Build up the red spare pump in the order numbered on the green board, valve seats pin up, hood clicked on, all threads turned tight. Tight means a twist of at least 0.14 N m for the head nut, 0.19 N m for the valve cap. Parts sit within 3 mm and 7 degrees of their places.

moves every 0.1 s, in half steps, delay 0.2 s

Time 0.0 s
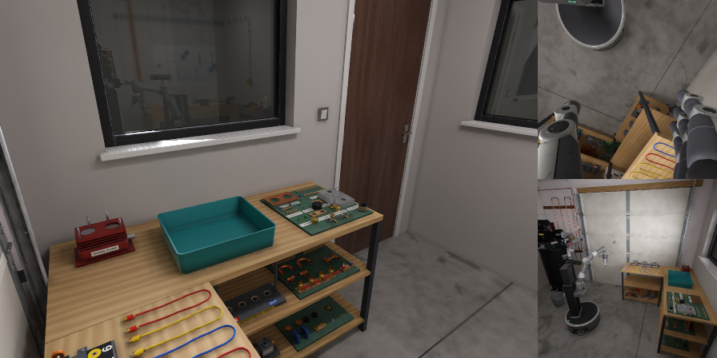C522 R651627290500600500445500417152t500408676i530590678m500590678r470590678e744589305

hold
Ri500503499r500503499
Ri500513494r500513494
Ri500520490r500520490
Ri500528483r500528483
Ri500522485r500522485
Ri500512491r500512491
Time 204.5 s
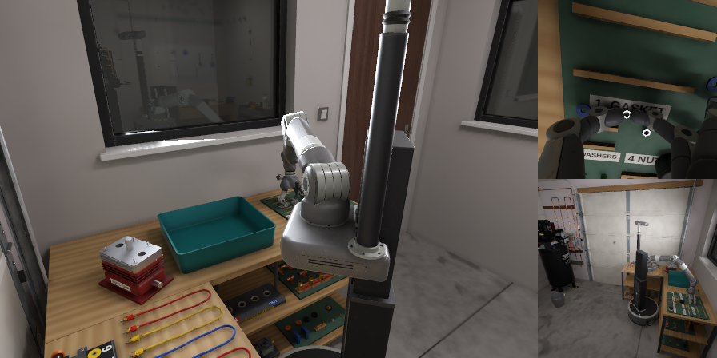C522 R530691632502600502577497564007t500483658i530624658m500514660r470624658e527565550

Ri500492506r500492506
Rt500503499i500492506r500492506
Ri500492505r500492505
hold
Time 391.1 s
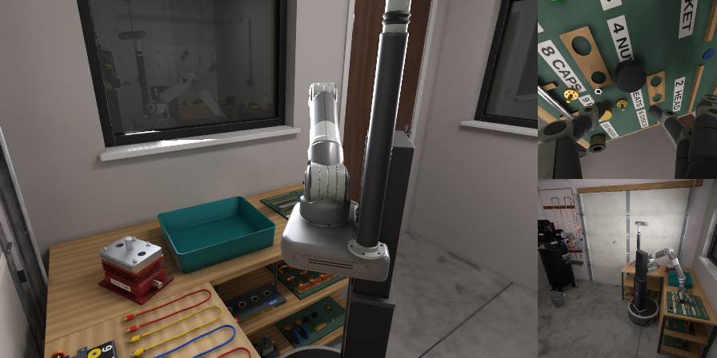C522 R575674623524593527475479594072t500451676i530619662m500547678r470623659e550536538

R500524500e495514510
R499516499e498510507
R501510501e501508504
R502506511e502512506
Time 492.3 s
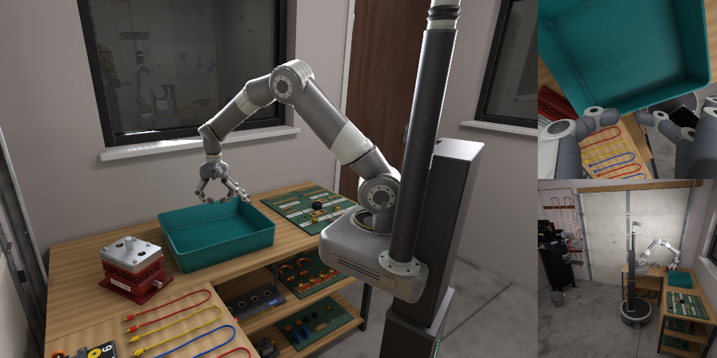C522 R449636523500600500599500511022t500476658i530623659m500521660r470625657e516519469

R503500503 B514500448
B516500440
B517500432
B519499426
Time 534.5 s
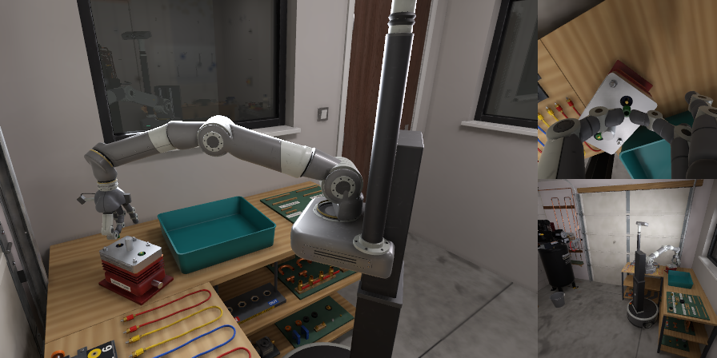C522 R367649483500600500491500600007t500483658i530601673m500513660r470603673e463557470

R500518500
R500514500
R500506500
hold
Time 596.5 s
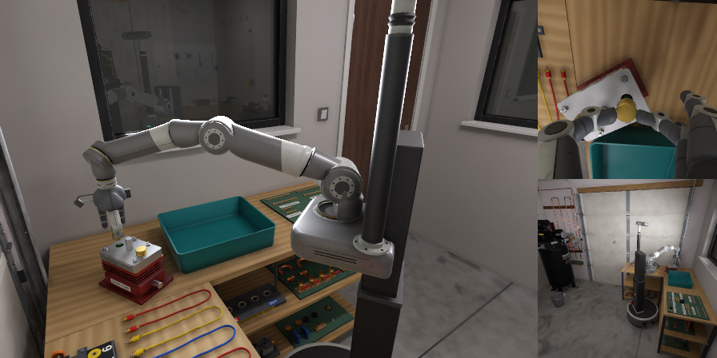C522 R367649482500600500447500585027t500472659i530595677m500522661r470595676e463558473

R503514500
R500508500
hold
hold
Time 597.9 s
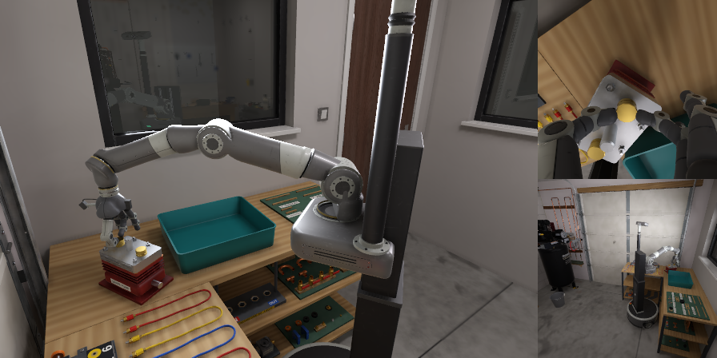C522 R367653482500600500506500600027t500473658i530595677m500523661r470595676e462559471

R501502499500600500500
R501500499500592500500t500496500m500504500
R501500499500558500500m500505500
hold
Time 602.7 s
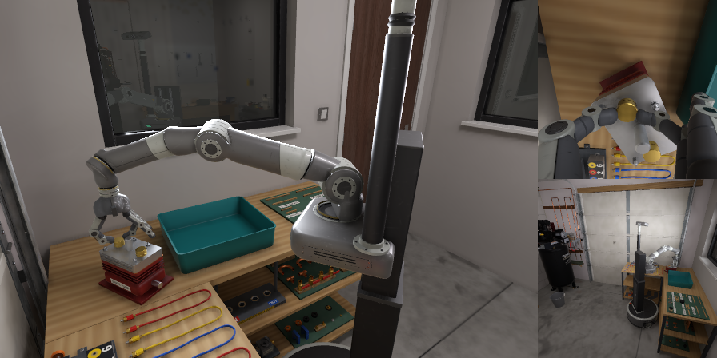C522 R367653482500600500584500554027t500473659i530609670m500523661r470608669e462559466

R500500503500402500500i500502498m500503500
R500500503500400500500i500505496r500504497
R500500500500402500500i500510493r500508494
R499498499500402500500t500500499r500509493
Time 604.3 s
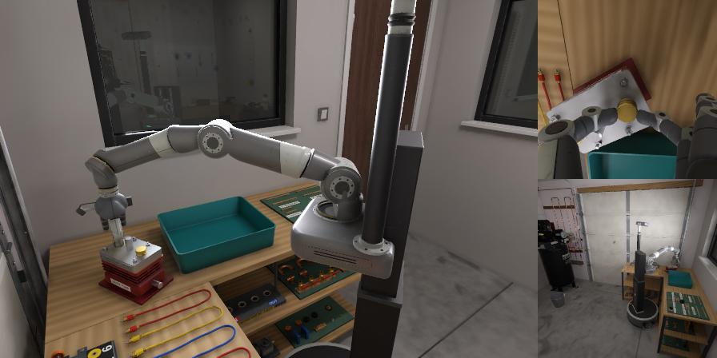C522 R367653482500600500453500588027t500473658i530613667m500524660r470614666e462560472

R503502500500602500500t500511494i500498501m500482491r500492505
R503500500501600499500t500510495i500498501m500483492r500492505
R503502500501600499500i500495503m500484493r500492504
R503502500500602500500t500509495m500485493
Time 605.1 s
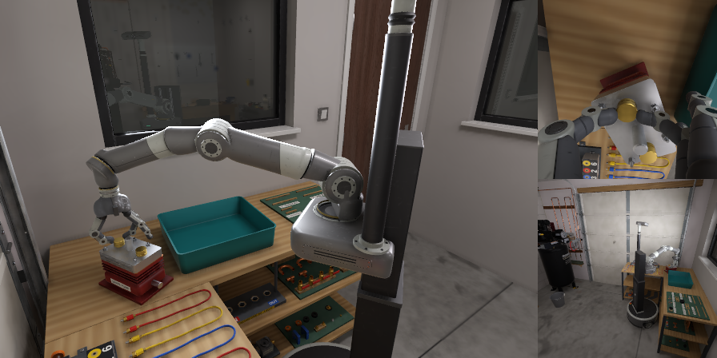C522 R367653482500600500583500556027t500473659i530602673m500523660r470598675e462559467

R500500500500418500500t500497500
R499498501500402500500m500503500
R499500501500400500500i500505496r500507496
R500500503500400500500t500500499i500510493r500514491
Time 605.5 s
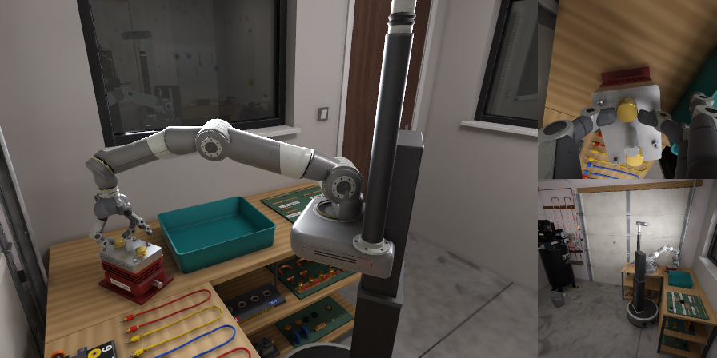C522 R367653482500600500554500584031t500471658i530607671m500526661r470601674e462559467

R500498500500402500500i500511492r500518488
R500498500500402500500t500501500i500511491
R500500500500408500500t500505500i500509492m500495499r500511491
R500500500499442499500t500503499i500507494m500495498r500506495
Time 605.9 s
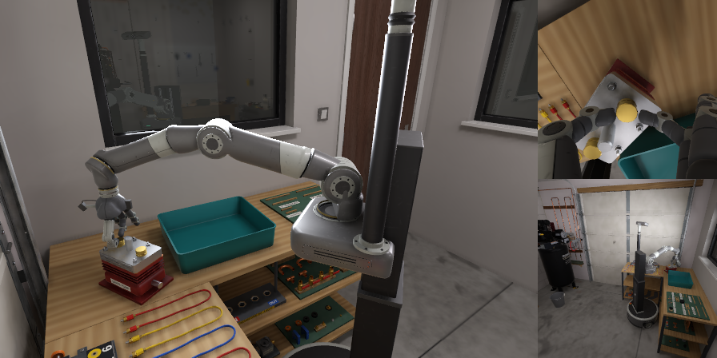C522 R367653482500600501480499598033t500471658i530617664m500527660r470616664e462559471

R500500500499486499500t500510496i500504497m500483492r500501499
R500500500500540500500t500502499i500504496m500494498r500502498
R501500501500584500500t500512495i500500499m500481491r500499501
R501500501500600500500t500520489i500496503m500469480r500494505
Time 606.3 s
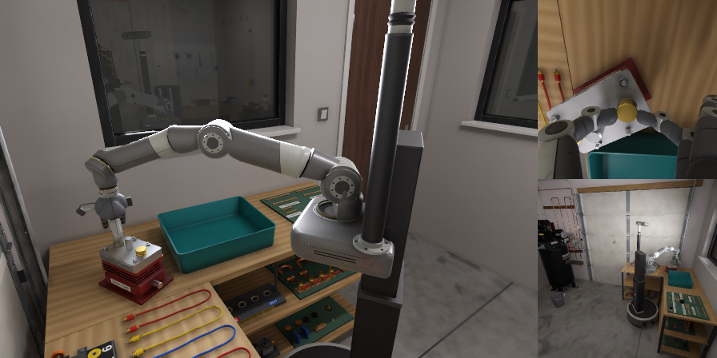C522 R367653482500600500452500588027t500473658i530621660m500524660r470622659e462560472

R501500501500600500500t500522488i500492506m500466478r500492506e501498492
R503500500501600501500t500521488i500492506m500468480r500492506
R503502500501602499500t500519490i500492506m500470483r500492506
R501502499501602499500t500517491i500492505m500474485r500492505
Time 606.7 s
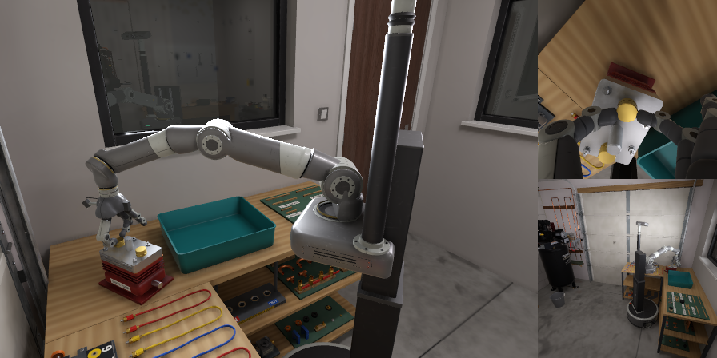C522 R367653482500600499526501597027t500473658i530616663m500524660r470616664e462559470

R501502499501592499500t500512494i500495503m500481490r500495503
R501502499500554500500t500504498i500501499m500493497r500502499
R500502500500508500500t500499500i500505496m500501500r500506496
R501502501500458500500t500497500i500505497m500502500
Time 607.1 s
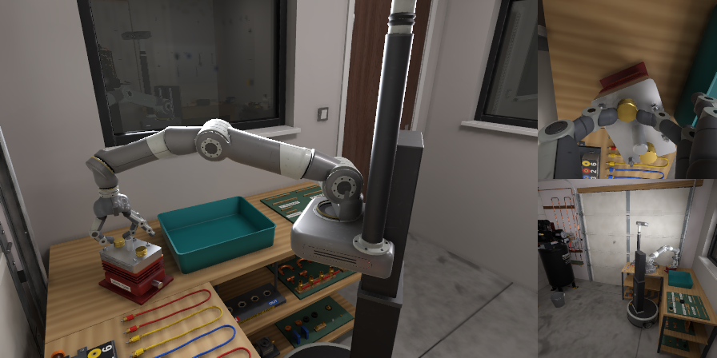C522 R367653482500600500583500556027t500473658i530608669m500524661r470608669e462559467

R501502501500418500500t500496500m500503500r500503497
R500500500500402500500t500497500m500503500r500504497
R499498501500400500500t500499500i500502499r500508494
R500500500500402500500i500506495r500507495
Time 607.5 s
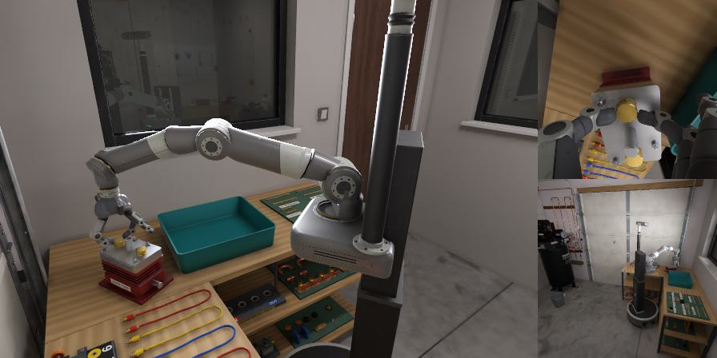C522 R367653482500600500554500584031t500471658i530614665m500525661r470610669e462559468

R500500500500402500500t500501500i500508494
R500498500500402500500i500507494r500510492
R499500499500408500500t500505500i500506495m500495500r500509492
R499500501500442500500t500503499i500502498m500495498r500506494
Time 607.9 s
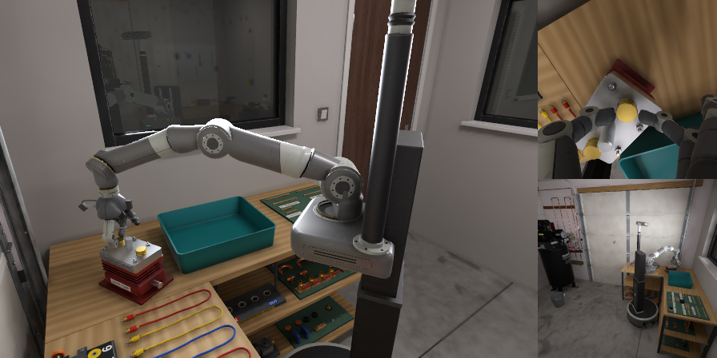C522 R367653482500600500480500598033t500470658i530621660m500527660r470616664e462559471

R500500500500486500500t500510495i500496503m500483492r500501499
R500498500500540500500t500503498i500501500m500494497r500503497
R501498501500582500500t500511494i500496503m500482491r500502498
R503498500500600500500t500519490i500493505m500471483r500498501
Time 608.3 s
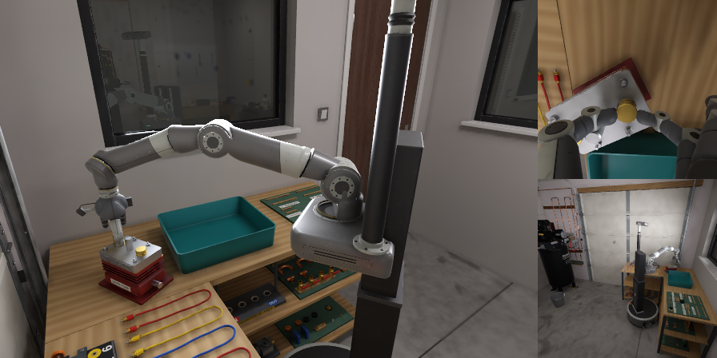C522 R367653482500600500452500588028t500473658i530621659m500524660r470619662e462559473

R503498500500602500500t500520489m500468481r500495504
R503500500500600500500i500492506m500469482r500494504
R501500499500602500500t500518490i500492505m500473484r500496503e499500490
R501500499501602499500t500515492i500492505m500477488r500497502
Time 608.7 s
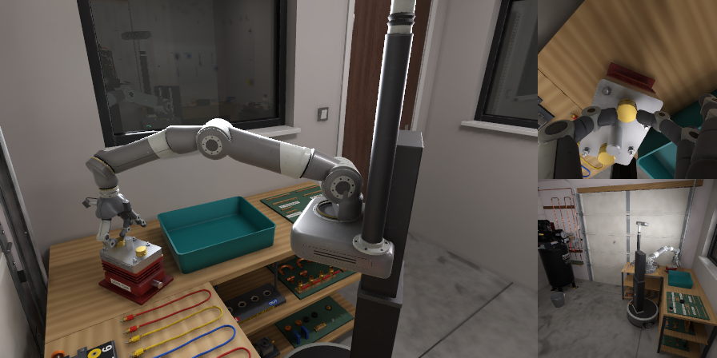C522 R367653482500600500525500597027t500473659i530615664m500523660r470613667e462559470

R501500499501592499500t500510495i500495503m500484492
R501500499500554500500t500504499i500502499m500494498r500501499
R500500500500508500500t500499500i500505497m500501500r500503498
R500500500500458500500t500498500i500505497m500502500
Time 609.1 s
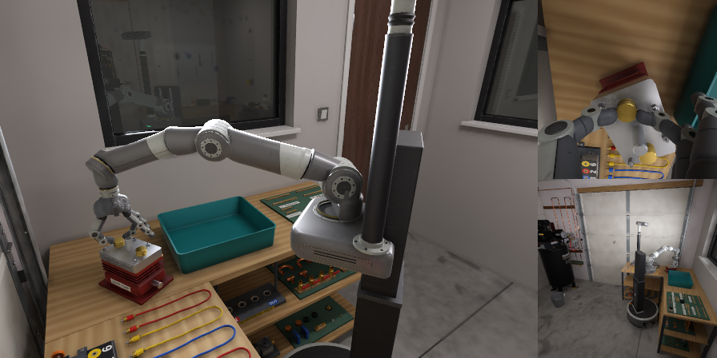C522 R367653482500600500583500556027t500473659i530608669m500523661r470606671e462560467

R500500500500418500500t500496500m500504500
R499500501500402500500t500497500m500503500
R500500503500400500500i500502499m500502500r500504498
R500500500500402500500t500500499i500507495r500508494
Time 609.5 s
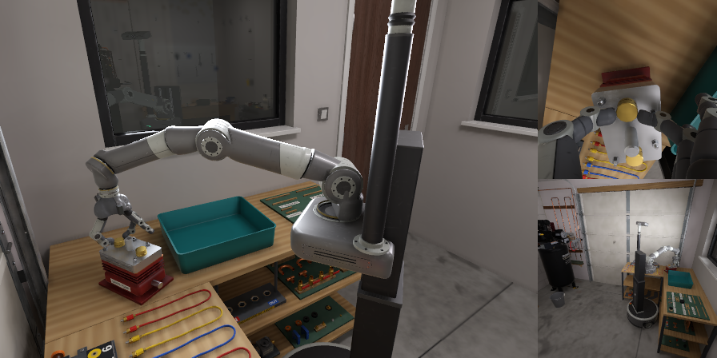C522 R367653482500600500554500584032t500471659i530613666m500526661r470608670e462559468

R500498500500402500500t500501499i500509494r500508494
R500500500500402500500i500508494r500510492
R500500500500408500500t500505500i500506495m500495499r500511491
R500500500500442500500t500503499i500502498m500495498r500507494
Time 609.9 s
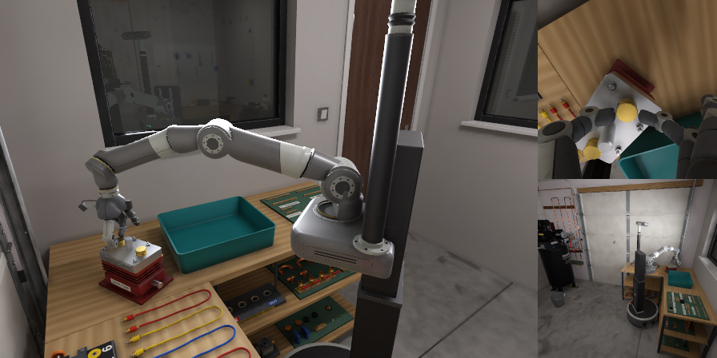C522 R367653482500600500480500598033t500470658i530621661m500527661r470615665e462559471

R500500500499480499500t500510496i500497502m500483492r500499500
R500500500t500503499i500500499m500494498r500501499
R500500500500500500500t500511495i500496503m500480490r500497503
Rt500520489i500494505m500469480r500493506
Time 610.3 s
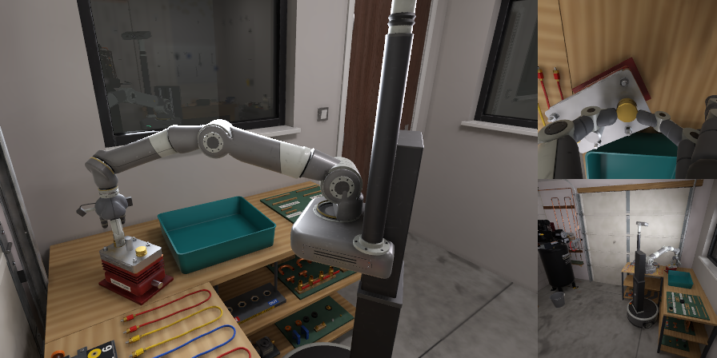C522 R367653482501600500447500585028t500473658i530622659m500524660r470621660e462560473

Rt500521488i500493506m500467478r500492506
R500500500500508500500t500520490i500492506m500469481r500492506
R500500500500544500500t500517491i500492505m500471484r500492506
R500500500500582500500t500516492i500492505m500474486r500492505
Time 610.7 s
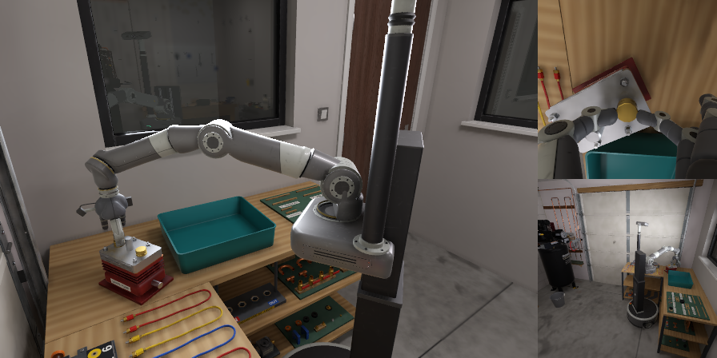C522 R367653482500600500447500585027t500473658i530616664m500524660r470615665e462560473

R500502500501598501500t500514493i500492505m500477488r500492505
R500502500501600501500t500512494i500492505m500480490r500496502
R500502500500600500500t500510495i500492505m500482491r500494503
R500502500500600500500t500509495i500492504m500484492r500494503
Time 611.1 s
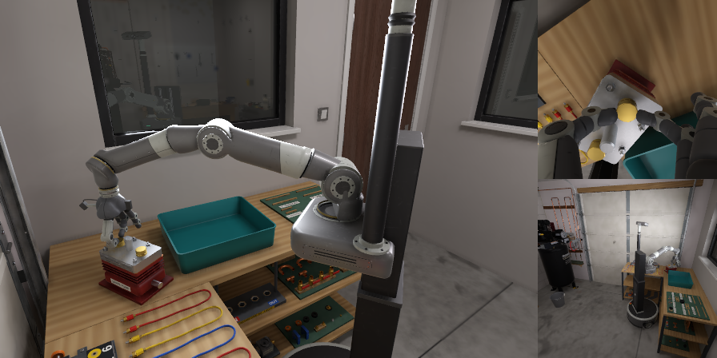C522 R367653482500600500506500600027t500473658i530607670m500524661r470606671e462559471

R500502500501602499500t500508496i500492504m500485493r500494503
R500502500501594499500t500506497i500496502m500489495
R500502500500554500500t500502499i500502499m500496498r500501499
R501502501500508500500t500499500i500505498m500501500r500503498
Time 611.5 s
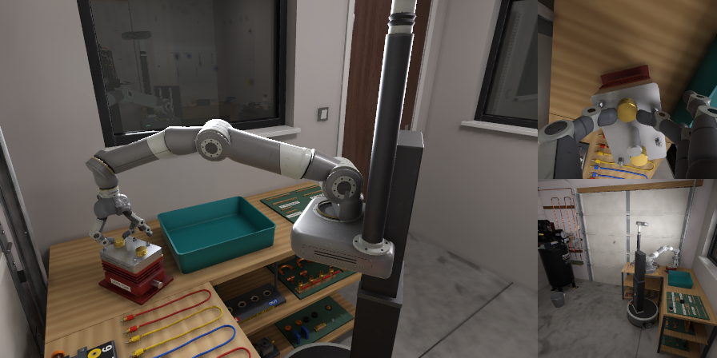C522 R367653482500600500575500566027t500473658i530597675m500524661r470600674e462559467

R501502501500458500500t500498500m500502500
R500500500500418500500t500497500m500504500
R500498500500402500500m500503500r500501500
R499498501500400500500t500499500i500506496r500507496
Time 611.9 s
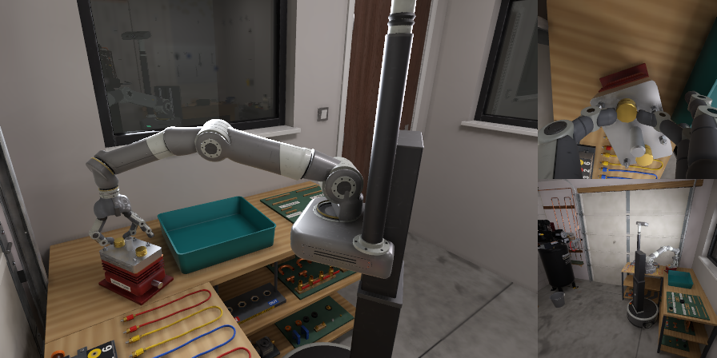C522 R367654482500600500569500572029t500472658i530601673m500525661r470602673e462559466

R499500501500402500500i500514491r500513492e501500526
R500500500499402499500i500516489r500516489
R499498501500402500500t500501500i500514490r500514490
R500500500500408500500t500505500i500512491m500495500r500511491
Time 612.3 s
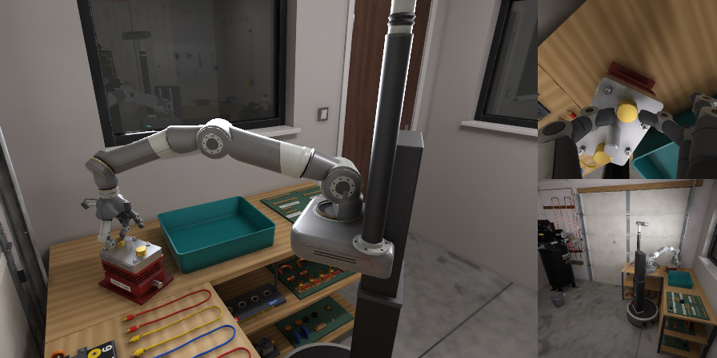C522 R367654482500600500499500600033t500470658i530610668m500527661r470611668e462559471

R501500499500442500500t500503499i500507495m500495498r500506495
R500500500500486500500t500510496i500498501m500483492r500498502
R501500501500540500500t500502499i500500499m500494498r500501499
R501500501500584500500t500511495i500498501m500481491r500496504
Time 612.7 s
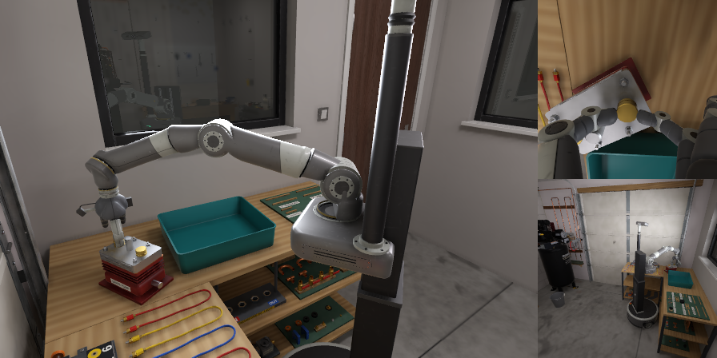C522 R367653482500600500447500585028t500473658i530624657m500524660r470624658e462559473

R501500501500600500500t500519490i500499501m500470482r500495504
R503500500500600500500t500520489i500496503m500468480r500492506
R503500500500600500500i500495504m500469481r500492506
R501502499500602500500t500517491i500494504m500473485r500492506
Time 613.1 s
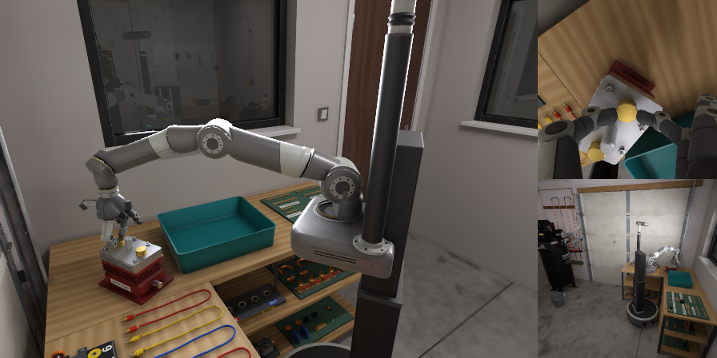C522 R367653482500600500506500600027t500473658i530616664m500524660r470619662e462559471

R501502499500600500500t500515492i500494504m500477487r500492505
R501502499501592499500t500510495i500497502m500483492r500495503
R501502499501556499500t500504499i500502499m500494498r500501499
R500502500500508500500t500499500i500504497m500501500r500506496
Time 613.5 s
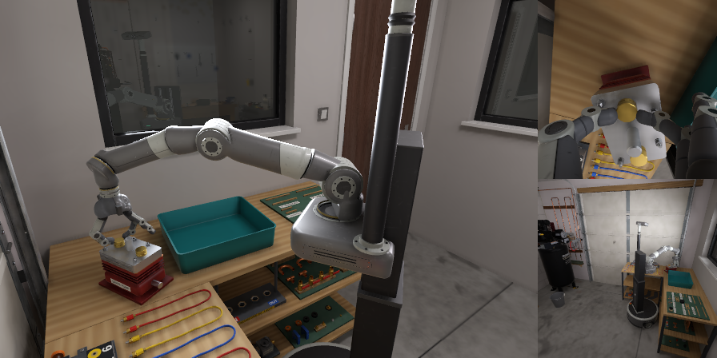C522 R367653482500600500575501567027t500473659i530609669m500523661r470609669e462559468

R500502500500456500500t500498500i500503498m500502500
R500502500500418500500t500497500m500503500
R500500500500402500500m500503500
R500498503500400500500
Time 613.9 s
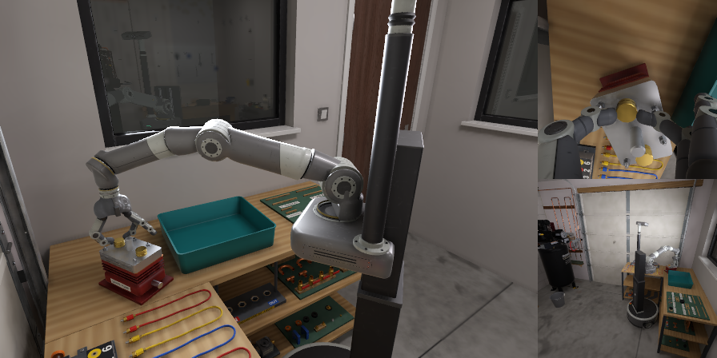C522 R367654482500600500569500572029t500472658i530613667m500525661r470613666e462559467

R499498501500400500500i500503497r500504497
R500500500500402500500t500501500i500507495r500507495
R500500500500402500500i500508493r500508493
R499498499500408500500t500506499i500509492m500495499r500508493
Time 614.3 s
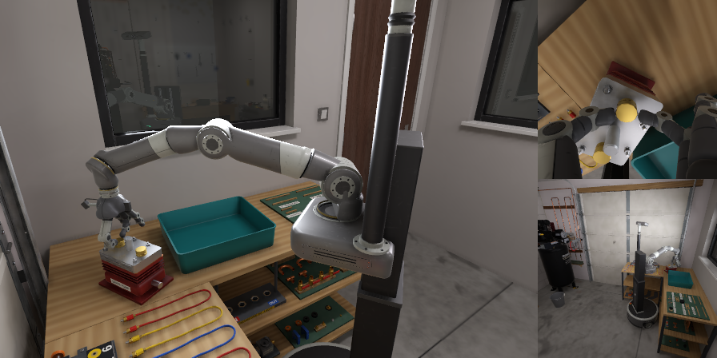C522 R367654482500600500499500600033t500470658i530614666m500527661r470615664e462559470

R499500501500444500500t500506497i500504497m500490496r500503498
R500500500500486500500t500503500i500504497m500496500r500503497
R501500501500540500500t500505497i500500501m500491496r500499501
R501500501500582500500t500514493i500496503m500478488r500494505
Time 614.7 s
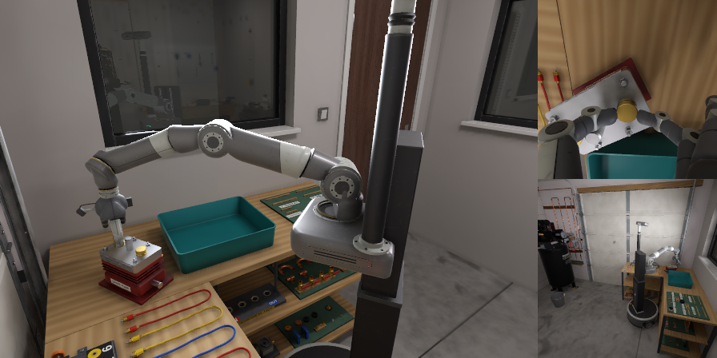C522 R367654482500600500448500585028t500473658i530623658m500524660r470624658e462559473

R501500501500598500500t500521488i500492506m500468479r500492506
R501500501500602500500t500519489i500492506m500470481r500492506
R503500500500602500500t500519490i500492506m500471483r500492506
R503500500500600500500t500517491i500492505m500473485r500492505
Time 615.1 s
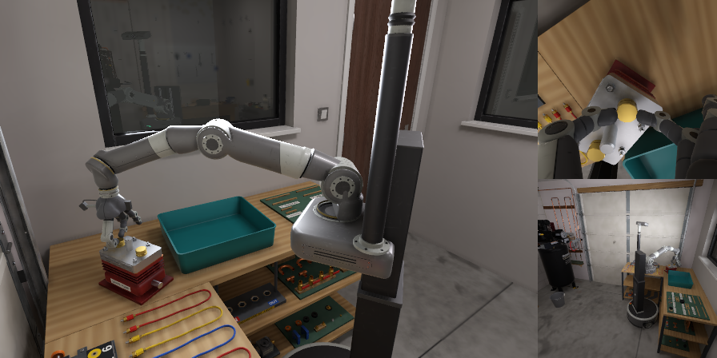C522 R367654482500600500506500600027t500473658i530618662m500524660r470617663e462559471

R503500500500600500500t500515492i500492505m500476487r500492505e498500489
R501502499501594499500t500511494i500495503m500482491r500495503
R501502499501556499500t500504498i500502499m500494497r500502499
R501500499500508500500t500499500i500505497m500501500r500505497
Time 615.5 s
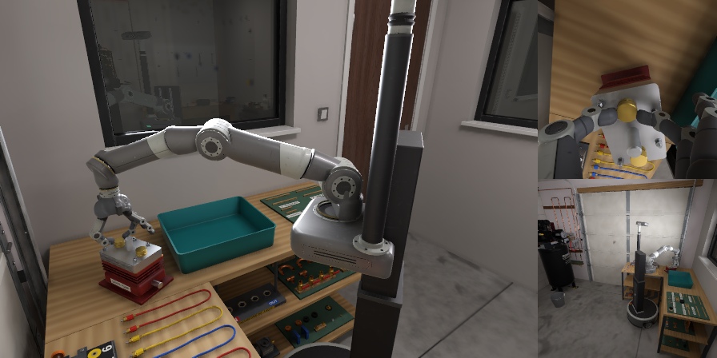C522 R367654482500600500575501567027t500473659i530609668m500524661r470608669e462559468

R501500501500456500500t500498500m500502500r500505497
R501500501500418500500t500497500m500503500
R500500500500402500500
R499500501500400500500t500499500i500506496r500506496
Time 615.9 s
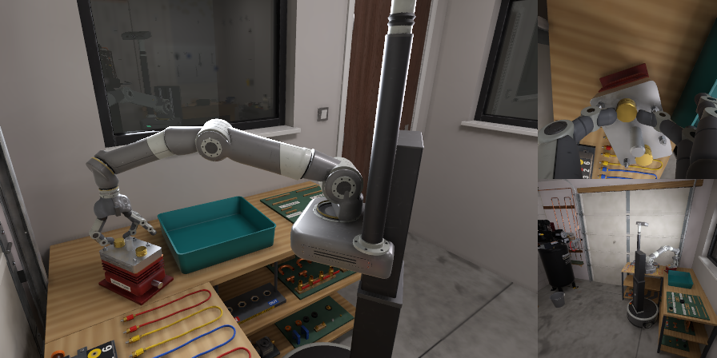C522 R367654482500600500569500572029t500472658i530612666m500525661r470612667e462559467

R497500500500402500500i500509494r500509494
R500500500500402500500i500509493r500509493
R500498500500402500500t500501500i500505495r500506495
R500498500500408500500t500505500i500503497m500496500r500504496
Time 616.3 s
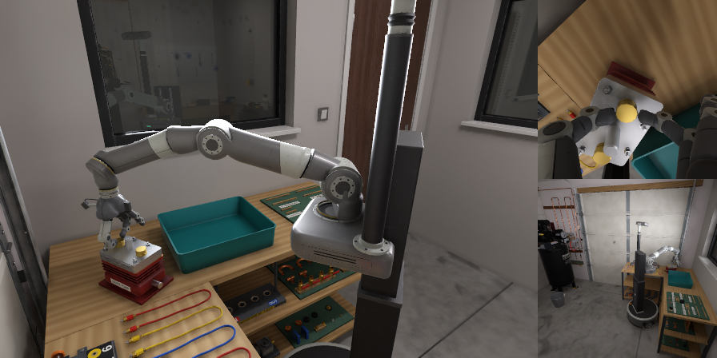C522 R367654482500600500499500600033t500470658i530620661m500526661r470619662e462559470

R500500500500442500500t500506497i500503497m500490496r500500499
R500500500500480500500t500503500i500505495m500496500r500502498
Rt500505497i500504497m500491496r500500501
Rt500513494i500501499m500479489r500497503
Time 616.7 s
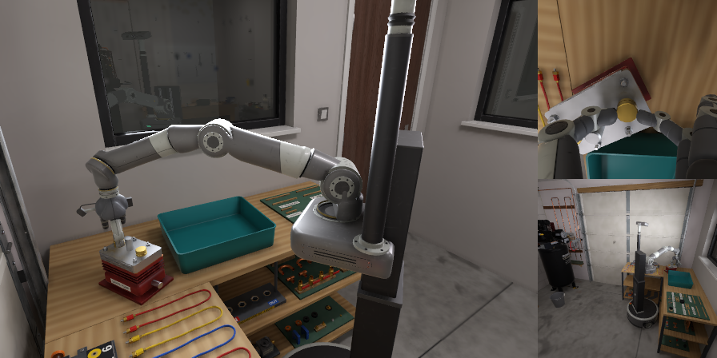C522 R367654482500600500447500585028t500473658i530620661m500524660r470623658e462559473

R500500500t500520489i500496503m500470481r500493506
Rt500518490i500492506m500472482r500492506
R500500500500506500500t500517491i500492506m500474485r500492506
R500500500500542500500t500515492i500492506m500476487r500492506
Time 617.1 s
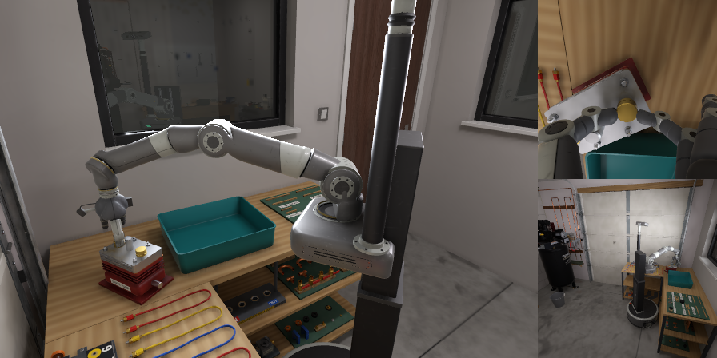C522 R367654482500600500447500585027t500473658i530617663m500524660r470618662e462559473

R500500500500582500500t500514493i500492505m500478488r500492505
R500500500500598500500t500513494i500492505m500480490r500492505
R500500500500602500500t500512494i500492505m500481490r500492505
R500500500500602500500t500511494i500492504m500482491r500492505
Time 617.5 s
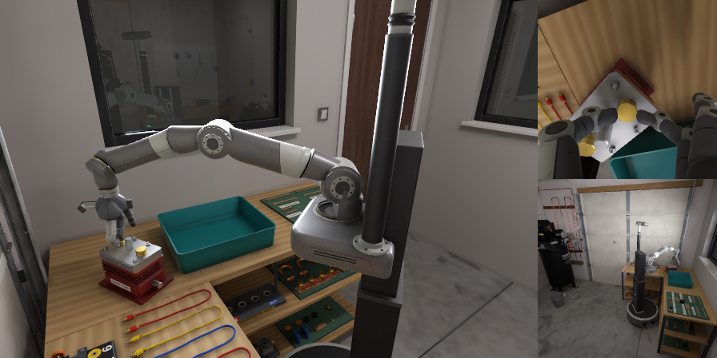C522 R367654482500600500496500600027t500473659i530607670m500524660r470608669e462560471

R500500500500600500500t500511495m500483492r500492505e499498490
R500500500501600499500t500510495i500496502m500484492r500493504
R500500500501594499500t500508496i500498501m500488494r500497501
R501500501500556500500t500503499i500501500m500496498r500502499
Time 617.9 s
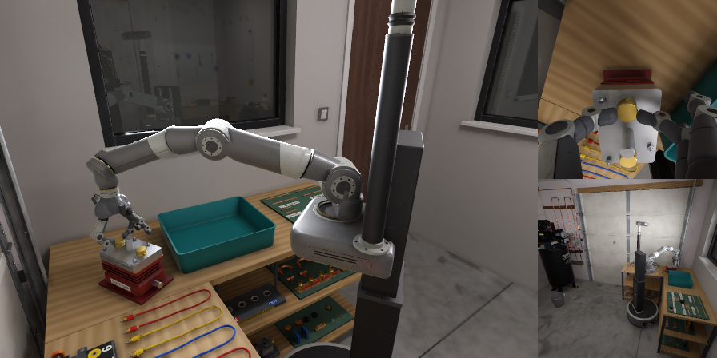C522 R367654482500600499561501579027t500473659i530599674m500524661r470600674e462559469

R501500501500508500500t500499500i500502499m500501500r500504498
R501500501500456500500t500498500m500502500r500504498
R500500500500418500500t500497500m500503500
R500500500500404500500i500503498m500503500r500504498
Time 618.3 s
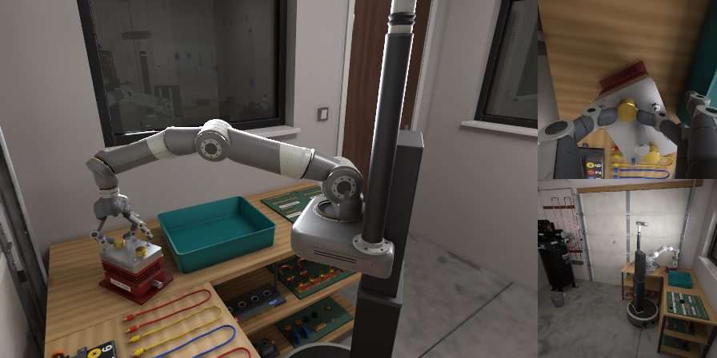C522 R367654482500600500580500560028t500473659i530600674m500524660r470601674e462560467

R500500500500402500500t500499500i500513492r500513492
R500500500500400500500i500516490r500515490
R499498501500400500500i500516489r500514490
R500500500500402500500t500501499i500512491r500511491
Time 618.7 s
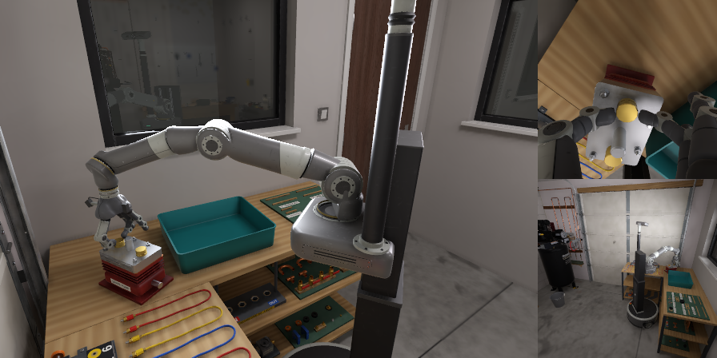C522 R367654482500600500519500598033t500471659i530608670m500527661r470609669e462560470

R500500500500408500500t500505499i500509492m500495499r500509493
R500500500500442500500t500506497i500503497m500490496r500503497
R500500500499488501500t500503500i500502498m500497500r500503498
R500500500500540500500t500505497i500502498m500491496r500499501
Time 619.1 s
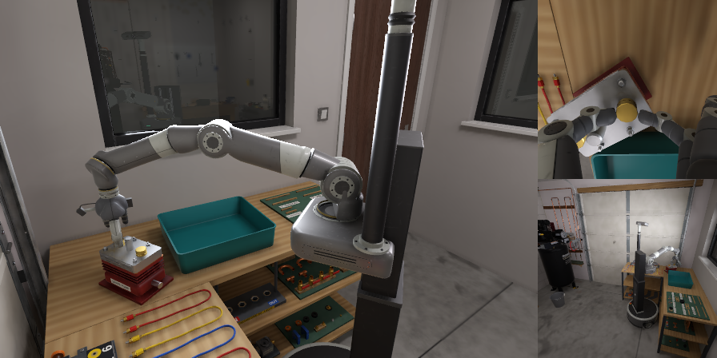C522 R367654482500600500450500587029t500472658i530623659m500525660r470623658e462559473

R501500501500582500500t500514493i500501499m500477488r500494505
R500500500500600500500t500522487i500496503m500467477
R500500500500602500500t500521488i500493505m500468479r500492506
R500500500500600500500t500521489i500494505m500469481r500492506
